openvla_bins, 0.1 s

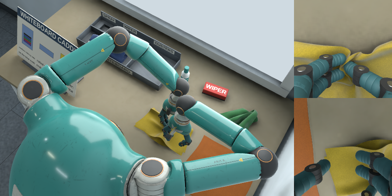R 113 166 1278, -8 60 80, -80 -52 31, 35, tips 0 -26 145, 12 25 147, -12 25 147. L 91 111 1400, -15 65 75, 80 52 -30, 0, tips 0 10 144, 12 -4 146, -12 -4 145. Base. Camera 1264, 3 -53 -85

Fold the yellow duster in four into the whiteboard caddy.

121 125 132 132 130 127 70 128 128 128 128 128 128 128 128 128 128 128 128 122 124 130 0 128 128 128 128 128 128 128 128 128 128 128 128
